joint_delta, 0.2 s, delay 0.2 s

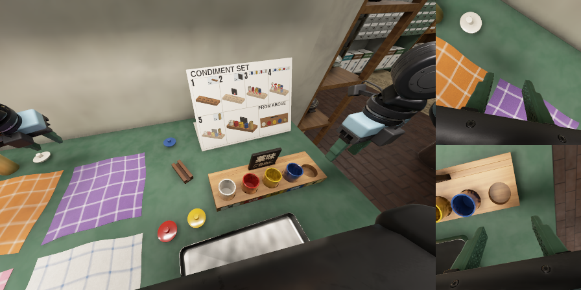R joints 113 83 -67 127 98 -103 40, 375 -392 160, 0 -1 -100, 7 -100 1, 66. L joints 119 62 -83 93 70 -81 54, 611 434 134, 38 17 -91, 38 -92 -1, 43. Torso joints 362. Base. Head -12 48. Camera 207 -16 461, 65 -14 -74, -21 -98 0

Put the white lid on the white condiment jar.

R497500497500497503499500 L490462515313476511482496 T502 B500500500
